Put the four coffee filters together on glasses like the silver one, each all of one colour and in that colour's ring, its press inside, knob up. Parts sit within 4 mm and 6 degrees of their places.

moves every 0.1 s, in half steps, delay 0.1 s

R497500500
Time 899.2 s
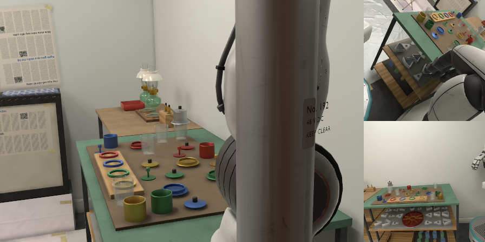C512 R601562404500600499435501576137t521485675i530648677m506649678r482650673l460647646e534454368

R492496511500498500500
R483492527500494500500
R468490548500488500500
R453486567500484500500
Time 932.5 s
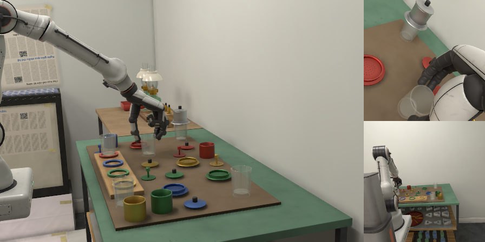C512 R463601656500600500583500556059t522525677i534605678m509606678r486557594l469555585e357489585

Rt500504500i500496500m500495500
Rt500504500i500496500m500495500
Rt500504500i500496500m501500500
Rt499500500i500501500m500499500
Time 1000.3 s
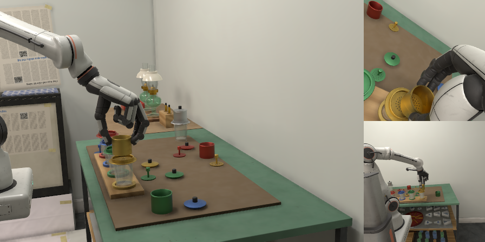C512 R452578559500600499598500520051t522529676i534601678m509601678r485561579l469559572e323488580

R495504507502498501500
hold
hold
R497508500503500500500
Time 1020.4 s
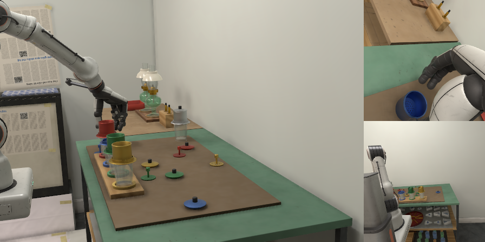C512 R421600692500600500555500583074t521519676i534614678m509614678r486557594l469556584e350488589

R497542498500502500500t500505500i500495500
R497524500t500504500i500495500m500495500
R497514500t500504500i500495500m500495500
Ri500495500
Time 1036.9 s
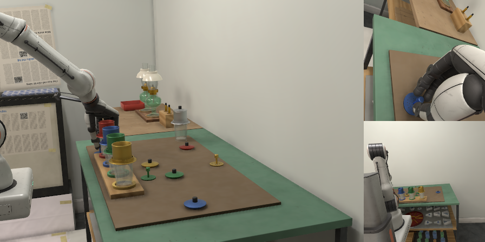C512 R414609667500600499531501595007t521551677i534578679m509579678r486557594l470555585e342487577

Rt500501499i499498499m500499499
Rt501505498i499497498m500498498r500500498l500500498
Rt501508497i499496498m499497498r500500496l501500496
Rr500500496
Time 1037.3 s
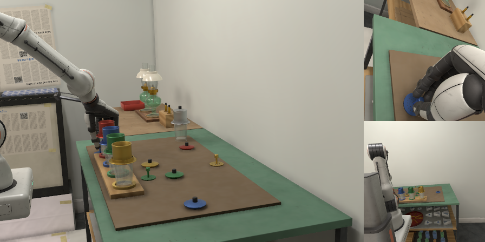C512 R414609667500600499531501595005t521551676i534576678m509578678r486557593l470555585e342487577

Rt501507498r500500496l501501496
Rr500500496l501501496
Rr500501496
R497500500r500501496l500501497
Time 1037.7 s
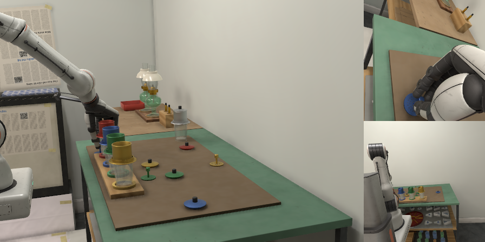C512 R414609667500600499531501595003t521553676i534576678m508577678r486557588l470556579e342487577

R497480500r500501496l500501497
R497456500
R496428502r499501497l500501497
R497410500
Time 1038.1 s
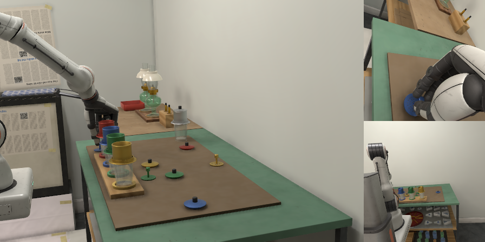C512 R414604667501600499531500595003t521553676i534576678m508577678r486558583l470558575e340487575

R497398500t500506499r499502498l500501498
R500394497
R503398485499502502500
R510408468499506502500r500502498
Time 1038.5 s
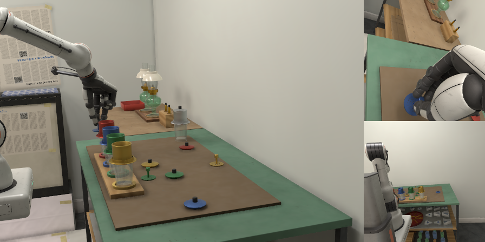C512 R414582666501600500531500595003t521553676i534576678m508578678r486560581l469559573e332487567

R522426445499510502500
R533444423499514502500
R538468409497516500500
R538486405497518500500
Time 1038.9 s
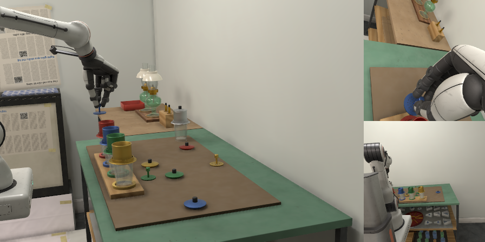C512 R420564652501600500539499592003t521553676i534576678m508578678r486561579l469559573e321489563

R539500400497518500500
R541510401497518500500
R540518406497518500500
R535526412496516499500
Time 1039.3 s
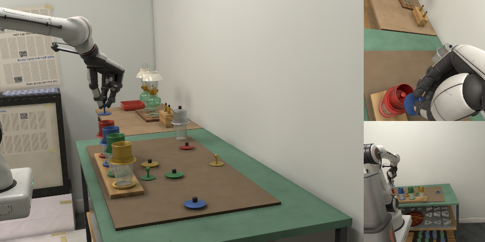C512 R429564630500600501552499586003t521553676i534576678m508578678r486561579l469559573e315490568

R526528435496510499500
R516524457496508499500
R507516480
R499508494
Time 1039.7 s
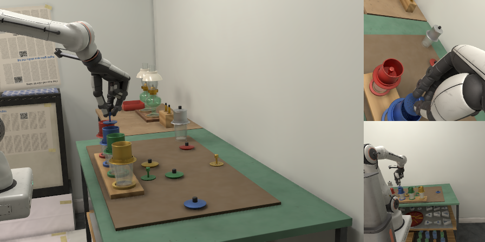C512 R434569617500600500558500581003t521553676i534576678m508578678r486561579l469559573e315490571

hold
hold
R499510502
R500518500
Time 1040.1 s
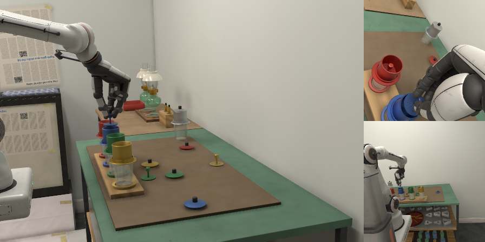C512 R434569617500600499558501581003t521553676i534576678m508578678r486561579l469559573e316490571

R498526499
R497530500
R497534500
R497532500
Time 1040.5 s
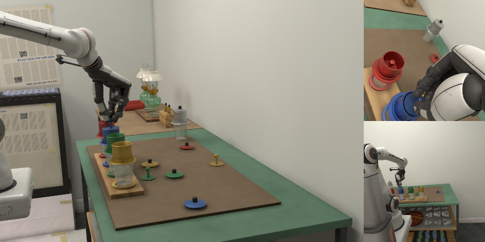C512 R435575617500600499558501581003t521553676i534576678m508578678r486561579l469559573e317490571

R497524500
R496516502
hold
hold
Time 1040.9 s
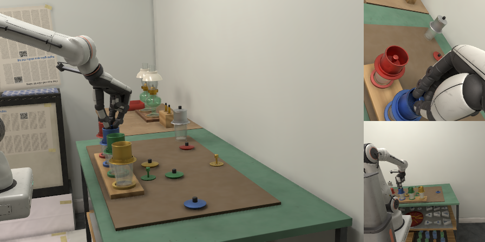C512 R435579617500600499558501581003t521553676i534576678m508578678r486561579l469559573e318489571

hold
R497502500500502500500t500503499i499498499m500499499
R497500500500504500500t500499500i500499500m500499500
R497498500i500501500m500501500
R497494500500502500500t500499500i500502500m500502500
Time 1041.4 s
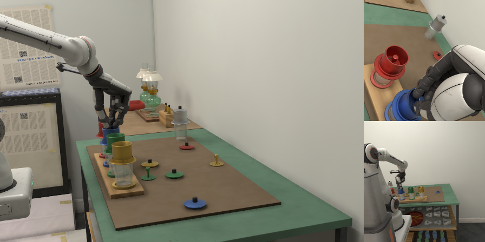C512 R435579617500600499560501580004t521552677i534576678m508578678r486561579l469559573e317490571

R499480502t500498500i500503500m500503500
R506468502500502500500t500497500i500503500m500503500
R523466502500504500500t500492500i500511500m500508500r500498505l500499502
R542476503500508500500t501494500m500508500l501497508
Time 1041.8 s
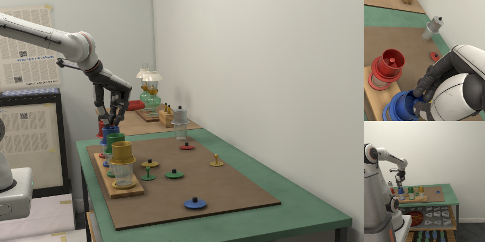C512 R436574617500600499561501579010t521549677i534580678m508582678r486561579l469559573e318489571

R567492503500512500500r500498510l500499506
R585504504500514500500r500498507l500499503
R594516506501514498500r500501505l501500502
R594524506500516497500r500500503l501500502
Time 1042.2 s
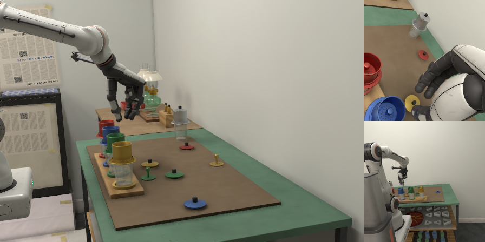C512 R452572618499600499568502573024t521544677i534589678m508589678r486558590l469557579e334487574

R593528504500516497500r500500503l501500502
R593530504501516496500l500500502
R591534506501516496500r500499502l500500502
R591536506501516496500l500500502
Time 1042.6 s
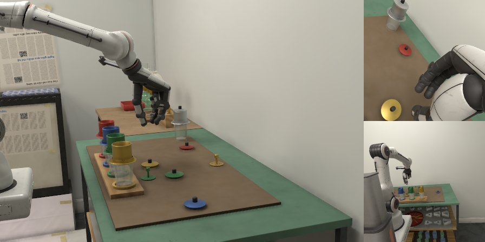C512 R474578618498600499576502565024t521544677i534589678m508589678r486558593l469556582e354488577

R591538506501516496500
R591540503501516496500l501499501
R588542504499514494500l501499501
R587542505498514496500
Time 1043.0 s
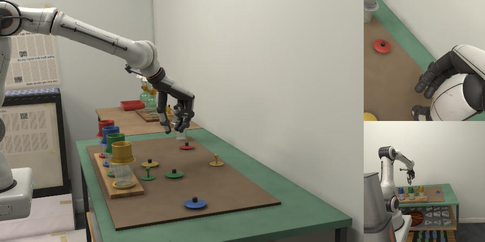C512 R492585619498600500582502557024t521544677i534589678m508589678r486557594l469556584e368491579

R589542507500516497500
R588544504501516496500
R581544504501514496500
R574542503501512496500
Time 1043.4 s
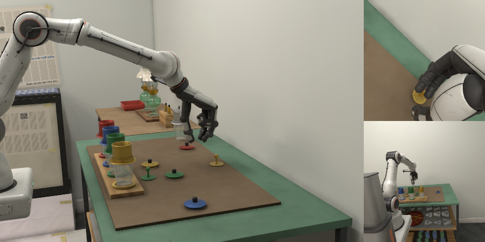C512 R514596619498600499589502546024t521544677i534589678m508589678r486557594l470556584e390502583

R554536504501510496500
R533528502499506494500
R516514502499504494500
hold
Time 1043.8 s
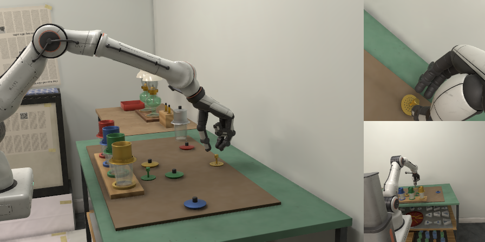C512 R525603620499600499591501541024t521544677i534589678m508589678r486557594l470556584e397508585

hold
R494502501
R494504501t500503500i500497500m501497500
R494518501t500505500i500494500m501495500
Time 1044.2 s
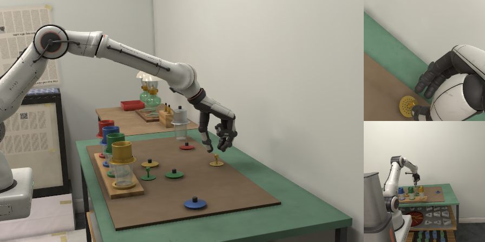C512 R525603620500600499592500540024t521544677i534589678m508589678r486557594l470556584e397508585

R494530501t500505500m500495500
R496532502t500505500i500494500m500495500
R497520500t500504500i500494500m500495500
R496510499t500504500i500494500m500495500
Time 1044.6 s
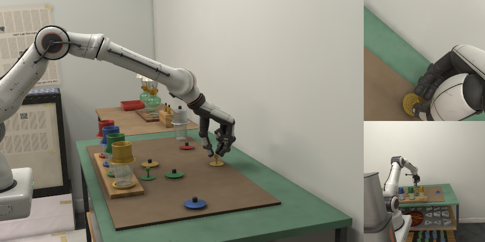C512 R525608620500600499591500540013t522549677i534583678m509583678r486557594l470556584e398509585

R496504499t500505500i500494500m500495500
R496502502t500505500i500494500m500498500
Rt500503499i499498499m500499499r500500499
R496502502500498500500t500506497i498497498m499497498r500500496l500501497
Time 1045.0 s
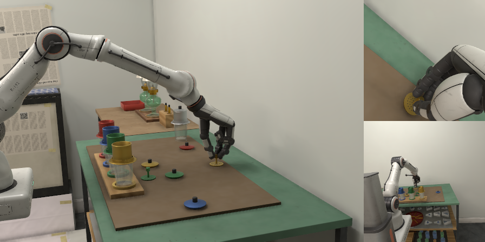C512 R525609620500600499592500540003t522553677i535576679m509579679r486557594l470556584e398509585

R497502500t501507497l501500496
Rr500500496l501501496
Rr500500496l501501496
Rr500500496
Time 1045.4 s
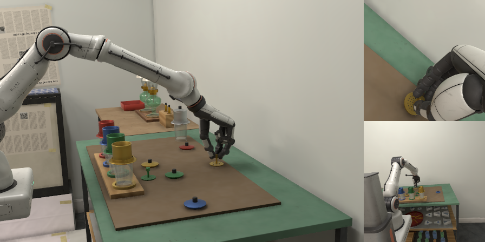C512 R525609620500600499591500541003t521554676i534577678m508579678r486557589l470556580e398510585

Rr500501496l500501497
R496498502r500501496l500501497
R493482500
R489460495r499501496l500501497
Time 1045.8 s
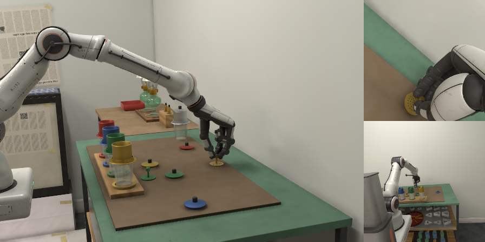C512 R525609620500600499591500541003t522554676i534577678m508579678r486558584l470558576e398509585

R474442481
R456436469
R441436456t500505498r500502498l500501499
R433442450
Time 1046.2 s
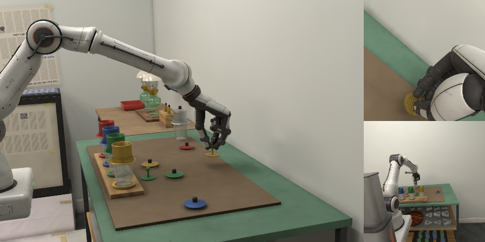C512 R519596615501600499591499541003t522554676i534577678m508579678r486558581l469559573e387500581

R426448445
R423454446t500506499r499502499
R423456443
R423460443
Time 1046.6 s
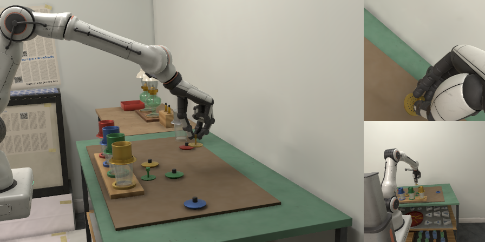C512 R503585603502600500591499541003t521554676i533577678m508578678r486561580l469560573e369492576

R422464440499502504500
R422466440
R420466440
R420468440
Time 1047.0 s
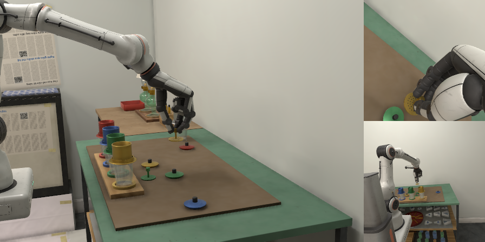C512 R489577591501600500592499540003t521554676i533577678m508579678r485561579l469560573e356488574

R420472440
R418476439
R418478437
R419480438
